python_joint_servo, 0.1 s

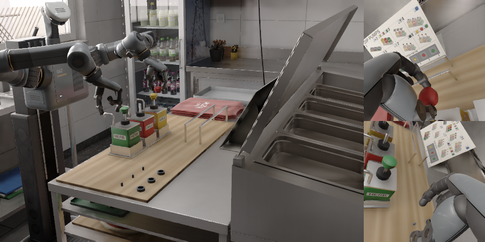R joints 84 98 -69 110 122 -63 -24, 546 -288 241, -1 -3 -100, 59 81 -3, 28, tips 16 16 124, 26 77 125, 6 44 75, -13 40 67. L joints 92 61 -71 123 70 -95 96, 548 71 244, -1 1 -100, -96 -28 1, 16, tips 16 -24 124, 25 -68 125, 6 -45 63, -13 -42 57. Torso joints 634. Base. Camera 1389 -1451 649, -41 86 -31, 90 43 -2
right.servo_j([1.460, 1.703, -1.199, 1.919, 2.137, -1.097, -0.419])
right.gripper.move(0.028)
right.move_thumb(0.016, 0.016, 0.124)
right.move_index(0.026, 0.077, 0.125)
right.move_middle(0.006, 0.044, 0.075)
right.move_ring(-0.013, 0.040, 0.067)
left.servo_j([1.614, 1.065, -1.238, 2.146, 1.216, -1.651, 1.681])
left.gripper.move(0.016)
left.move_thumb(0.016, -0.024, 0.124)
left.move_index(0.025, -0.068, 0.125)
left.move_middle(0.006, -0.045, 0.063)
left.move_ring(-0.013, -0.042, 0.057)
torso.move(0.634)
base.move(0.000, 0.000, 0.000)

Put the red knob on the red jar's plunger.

right.servo_j([1.460, 1.705, -1.199, 1.920, 2.137, -1.096, -0.420])
right.move_thumb(0.017, 0.016, 0.124)
right.move_middle(0.006, 0.044, 0.074)
left.servo_j([1.657, 0.990, -1.228, 2.157, 1.239, -1.616, 1.643])
left.gripper.move(0.001)
left.move_thumb(0.019, -0.034, 0.122)
left.move_index(0.024, -0.058, 0.122)
left.move_ring(-0.013, -0.043, 0.057)
